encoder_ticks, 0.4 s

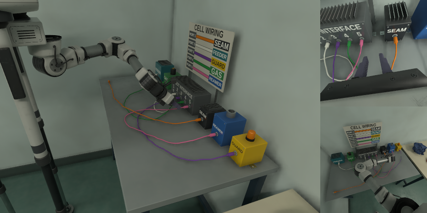R joints -23 95 104 117 139 81 -102, 753 -250 101, 72 -3 -70, -4 -100 0, 32. Torso joints 685. Base. Camera 190 -971 583, 48 74 -48, 85 -53 3
1790,3126,3229,3384,3625,2974,890,32,685,0,0,2048

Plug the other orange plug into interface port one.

1658,3136,3239,3492,3623,3053,805,32,686,0,0,2048
